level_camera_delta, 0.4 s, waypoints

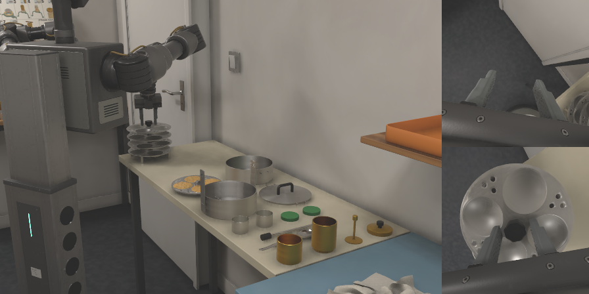R -313 497 2121, -4 98 19, 98 0 21, 44. L -622 377 2328, 15 91 39, 94 0 -35, 60. Base. Camera 1455, 0 28 96, 100 1 0

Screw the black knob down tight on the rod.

R499499501480500495500 L500500500500500500500 B500500500
